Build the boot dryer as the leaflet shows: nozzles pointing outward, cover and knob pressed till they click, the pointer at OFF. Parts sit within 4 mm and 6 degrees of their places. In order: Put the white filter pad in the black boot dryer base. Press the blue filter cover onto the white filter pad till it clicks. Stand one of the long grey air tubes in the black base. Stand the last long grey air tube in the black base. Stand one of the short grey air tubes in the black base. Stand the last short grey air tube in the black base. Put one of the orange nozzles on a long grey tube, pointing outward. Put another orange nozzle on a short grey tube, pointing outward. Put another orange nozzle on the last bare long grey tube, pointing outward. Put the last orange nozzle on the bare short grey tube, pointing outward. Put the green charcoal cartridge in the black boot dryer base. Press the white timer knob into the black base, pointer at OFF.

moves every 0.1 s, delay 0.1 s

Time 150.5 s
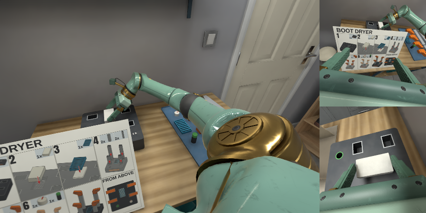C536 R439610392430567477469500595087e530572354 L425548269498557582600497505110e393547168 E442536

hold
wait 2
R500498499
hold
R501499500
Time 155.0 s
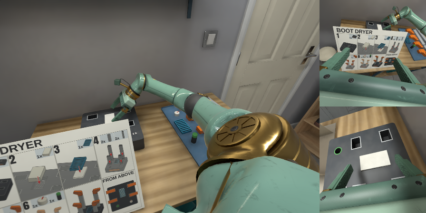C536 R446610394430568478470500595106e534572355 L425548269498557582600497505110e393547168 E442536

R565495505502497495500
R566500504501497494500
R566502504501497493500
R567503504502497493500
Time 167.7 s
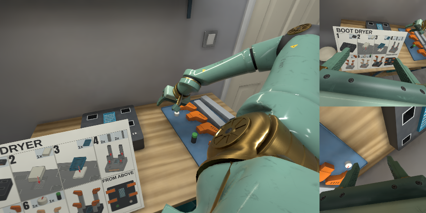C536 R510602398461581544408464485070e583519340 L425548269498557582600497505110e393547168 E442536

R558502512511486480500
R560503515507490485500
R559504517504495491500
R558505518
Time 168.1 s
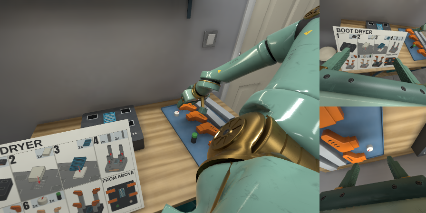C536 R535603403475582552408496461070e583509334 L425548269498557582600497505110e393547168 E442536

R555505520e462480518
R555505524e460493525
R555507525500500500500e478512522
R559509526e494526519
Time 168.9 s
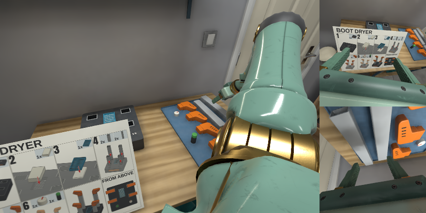C536 R584611423476582552409500459070e570517348 L425548269498557582600497505110e392547168 E442536

R509525512
R501518506
hold
hold
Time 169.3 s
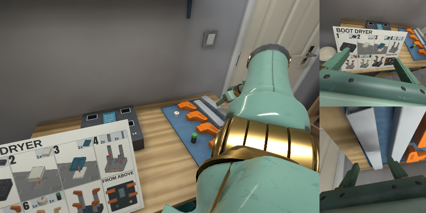C536 R591620428477582552409500459070e573532350 L425548269498557582600497505110e392547168 E442536

hold
hold
hold
R499500500
R498500500
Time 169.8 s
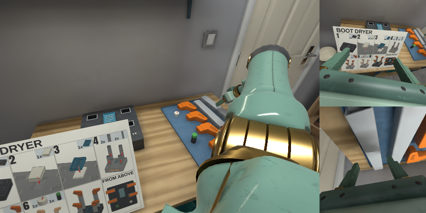C536 R591620428477582553408500460070e573532350 L425548269498557582600497505110e392547168 E442536

hold
hold
R500499500
hold
R499504501
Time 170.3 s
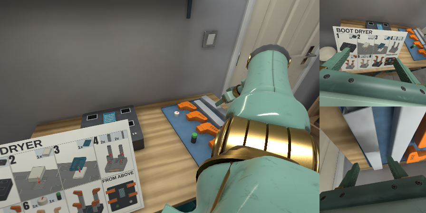C536 R591620429477582553408500460070e573532350 L425548269498557582600497505110e392547168 E442536

R498514502500499500500
R498521503
R497522505500499500500
R498519505
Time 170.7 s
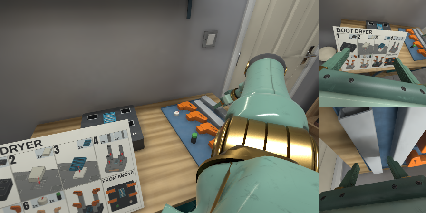C536 R590626430476582552409500459070e573538350 L425548269498557582600497505110e392547168 E442536

R498514504500500500500
R499508502
R500503501
R500501500
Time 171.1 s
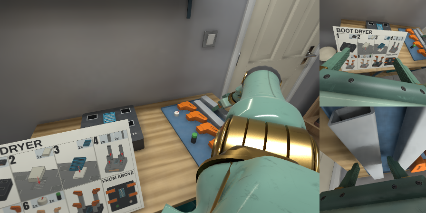C536 R589632431476582552409500458070e574546349 L425548269498557582600497505110e392547168 E442536

hold
hold
R500499500500500500460
R500499500500500500460
R500500500500500500460
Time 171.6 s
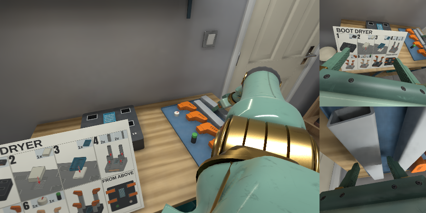C536 R589632431476582552409500458055e574547349 L425548269498557582600497505110e392547168 E442536

R500500500500500500490
R501500499500500500490
R501500499500500500490
hold
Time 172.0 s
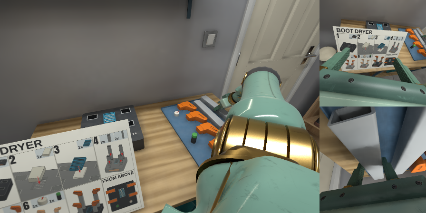C536 R589632431476582552409500458043e574547349 L425548269498557582600497505110e393547168 E442536

R500500500
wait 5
R501500500
hold
hold
R500485499
R498469499500501500500
R487459498499505503500
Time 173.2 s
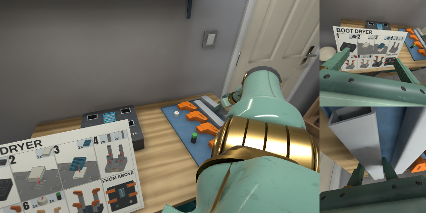C536 R589630431476582552409500459044e574544349 L425548269498557582600497505110e392547168 E442536

R473459496499509506500
R459465495499513509500
R450471494498517511500
R446477493498519512500
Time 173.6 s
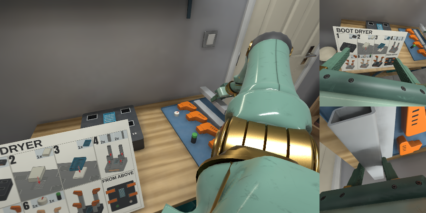C536 R579614430477581555405493471044e569522350 L425548269498557582600497505110e392547168 E442536

R445479493498520513500
R446481494498521515500
R447482494498521515500
R447483493497521516500e519498488
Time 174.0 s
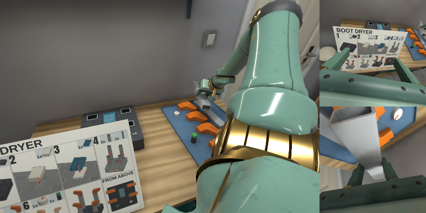C536 R555605428480578559404473502044e565508346 L425548269498557582600497505110e393547168 E442536

R447483492497521516500e526511490
R448484493497521516500
R448483494498522517500
R448483493497522518500
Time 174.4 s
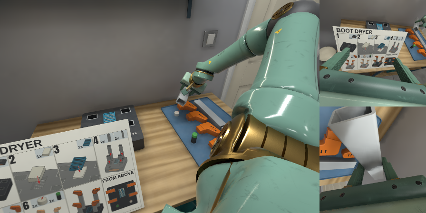C536 R532597425481576562418453533044e573511343 L425548269498557582600497505110e392547168 E442536

R449483493497522518500
R449484492497522519500
R450485491497521519500
R449485490497520519500
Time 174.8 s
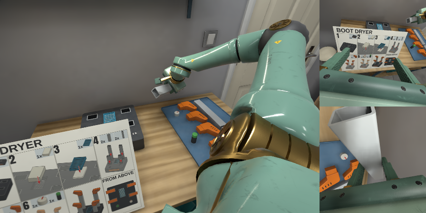C536 R510590422482574564450437559044e573520347 L425548269498557582600497505110e393547168 E442536

R452486491497520518500
R459488492497518517500e478577513
R466491494497516515500e471559509
R466490493498513513500e470526509
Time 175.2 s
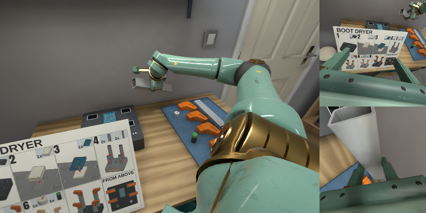C536 R490584418482573566489432573044e567547353 L425548269498557582600497505110e393547168 E442536

R466491491498513513500e474501509
R467490492498513513500e476488509
R469490492498513514500e478485508
R463489491498516517500e473484508
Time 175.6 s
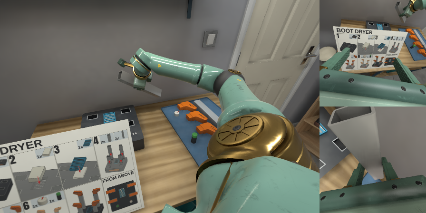C536 R475581415481572567518436575044e554552357 L425548269498557582600497505110e393547168 E442536

R455489488497519520500e465482508
R451488487497520522500e461481506
R451489486498520523500e461482503
R451490486498519523500e459482500
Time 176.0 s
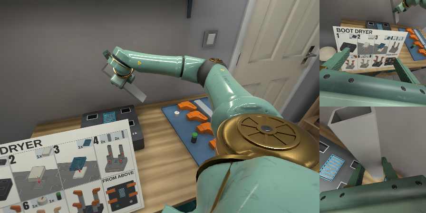C536 R457576410479569569554450567044e540544360 L425548269498557582600497505110e393547168 E442536

R451491485498519523500e457482497
R449492484499519523500e453484494
R448495484499518523500e452486490
R451499486499515520500e453491487
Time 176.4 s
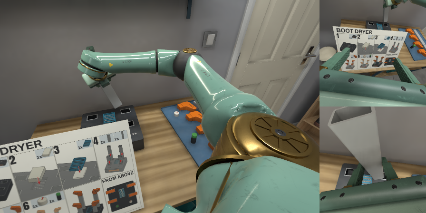C536 R434573404476563574585476548044e520537360 L425548269498557582600497505110e392547168 E442536

R455502487500512517500e455498485
R470512491500507511500e469506489
R486522495500503505500e484508494
R497520498e494507498
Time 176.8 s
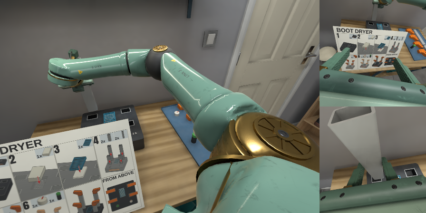C536 R416574399475558578595499531044e502535354 L425548269498557582600497505110e393547169 E442536

R501509499
hold
hold
R499503498501500500500
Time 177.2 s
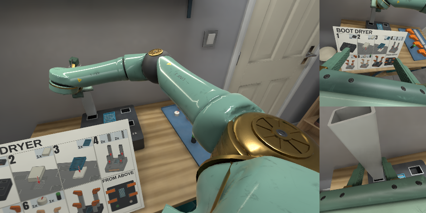C536 R415579399475557578595500531044e500537353 L425548269498557582600497505110e393547168 E442536

R498506496e497499498
R499506497501500501500e496496498
R500504498e498497499
R501501499500500500500e498497499
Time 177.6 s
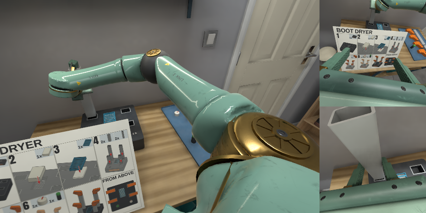C536 R414582398475556579595500531044e499536353 L425548269498557582600497505110e393547168 E442536

Re500500500
hold
R501500500
hold
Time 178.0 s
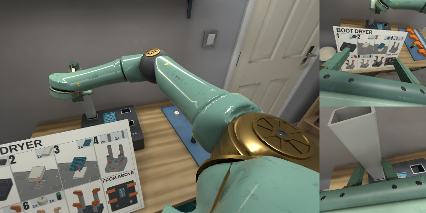C536 R414583398475557578595500531044e499536353 L425548269498557582600497505110e393547168 E442536

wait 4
R500499499501500500500
hold
R500501500501499501500
R501504500
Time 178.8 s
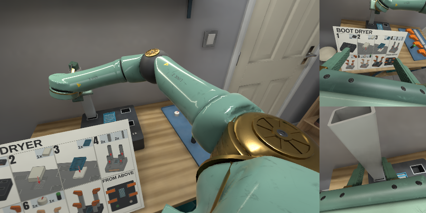C536 R414582398475556579595500531044e499536353 L425548269498557582600497505110e393547168 E442536

R501505500500500500500
R501505499
R500505499
R501506499
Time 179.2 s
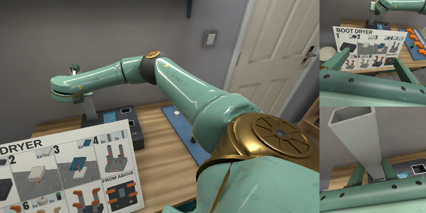C536 R414584398474555579595500531044e499537353 L425548269498557582600497505110e393547168 E442536

R501508500
R500511501
R500513501499500499500
R500515502
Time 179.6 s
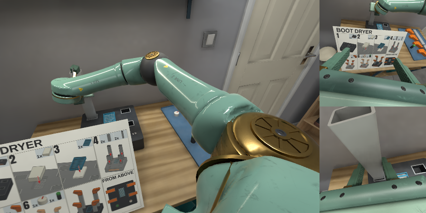C536 R414585398473554580595500531044e498538353 L425548269498557582600497505110e392547169 E442536

R499501503499500500500
hold
hold
R500502498
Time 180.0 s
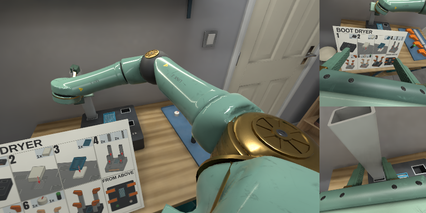C536 R414584398473554580595500531044e499537352 L425548269498557582600497505110e393547168 E442536

hold
R499500499
R500498499
R500494499
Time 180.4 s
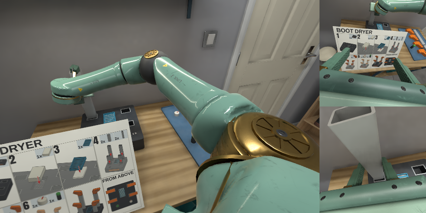C536 R414584398474553580595500531044e498537353 L425548269498557582600497505110e393547168 E442536

R500488500e500488499
R501488500e500487499
R501495499e497491498
R501501500
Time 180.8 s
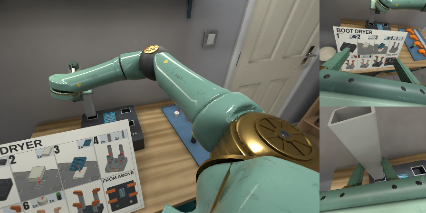C536 R414581398473554580595501532044e499533352 L425548269498557582600497505110e393547168 E442536

R500500500
hold
hold
R500500499499500499500
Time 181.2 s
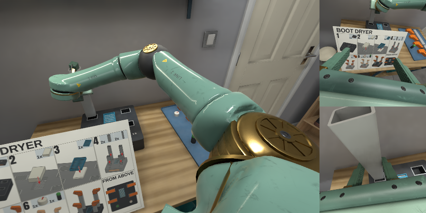C536 R414582398473554580595501531044e498533352 L425549269498557582600497505110e393548168 E442536

R501501498498500498500e496495498
R501503499e497495498
R501503500e498498499
Re498498499
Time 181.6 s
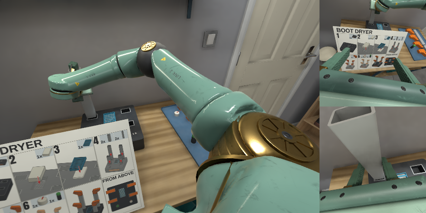C536 R414583398474556579595499531044e498531351 L425548269498557582600497505110e393547168 E442536

hold
hold
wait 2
R501500499
R501502499
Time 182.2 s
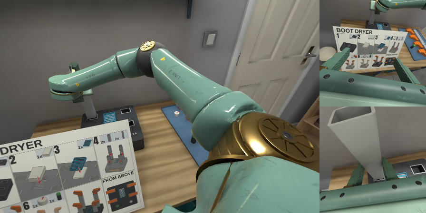C536 R414583398474556579595499531044e497531351 L425549269498557582600497505110e393547168 E442536

R500504499
R500505500
R500505500
R501505499
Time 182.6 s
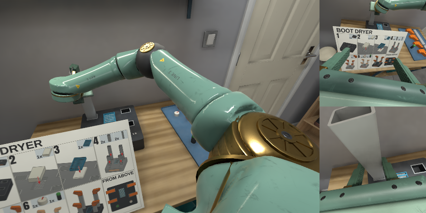C536 R414585398474556579595499531044e497532351 L425549269498557582600497505110e393547168 E442536

R501505499
R501505500
R500504500
R500504499
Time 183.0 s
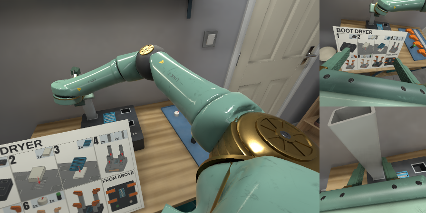C536 R414588398474556579595499531044e497533351 L425549269498557582600497505110e393547168 E442536

R500505499
R501506499
R501505499
R501504500
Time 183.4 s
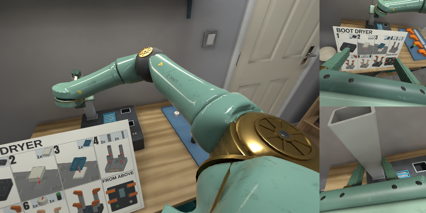C536 R414590398474556579595499531044e496535351 L425549269498557582600497505110e393547168 E442536

R500504500
R500505499
R500505499
R501505500
